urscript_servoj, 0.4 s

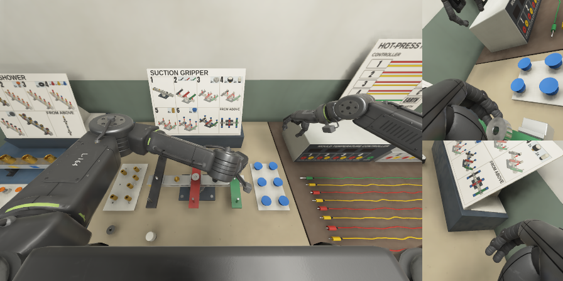R joints 74 76 -80 103 96 -50 -18, 508 -329 221, -1 1 -100, 77 64 0, 40, tips 13 13 105, 20 65 106, 5 65 105, -9 34 55, -18 33 50. L joints 76 13 -100 121 34 -75 77, 366 -103 158, 1 -1 -100, -78 63 -1, 23, tips 13 -20 104, 21 -56 105, 5 -56 105, -9 -36 47, -18 -35 42. Torso joints 807. Base. Head 0 52. Camera 128 -2 649, 61 0 -79, 0 -100 0
servoj([1.2986, 1.3348, -1.4007, 1.7941, 1.6827, -0.8704, -0.3181]) # right
rq_move(129) # right
set_thumb([0.013, 0.013, 0.105]) # right
set_index([0.020, 0.065, 0.106]) # right
set_middle([0.005, 0.065, 0.105]) # right
set_ring([-0.009, 0.034, 0.055]) # right
set_little([-0.018, 0.033, 0.050]) # right
servoj([1.3186, 0.2293, -1.7525, 2.1035, 0.5931, -1.3060, 1.3409]) # left
rq_move(182) # left
set_thumb([0.013, -0.020, 0.104]) # left
set_index([0.021, -0.056, 0.105]) # left
set_middle([0.005, -0.056, 0.105]) # left
set_ring([-0.009, -0.036, 0.047]) # left
set_little([-0.018, -0.035, 0.042]) # left
set_torso([0.807])
set_base([0.000, 0.000, 0.0000])
set_head([-0.0017, 0.9093])

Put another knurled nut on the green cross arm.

servoj([1.2998, 1.3352, -1.4002, 1.7954, 1.6815, -0.8716, -0.3162]) # right
set_index([0.020, 0.066, 0.105]) # right
set_little([-0.017, 0.033, 0.050]) # right
servoj([1.3471, 0.2201, -1.8243, 2.1226, 0.5747, -1.3017, 1.4281]) # left
rq_move(229) # left
set_thumb([0.014, -0.034, 0.100]) # left
set_index([0.019, -0.049, 0.103]) # left
set_middle([0.005, -0.049, 0.103]) # left
set_ring([-0.009, -0.036, 0.046]) # left
set_head([0.0008, 0.9073])
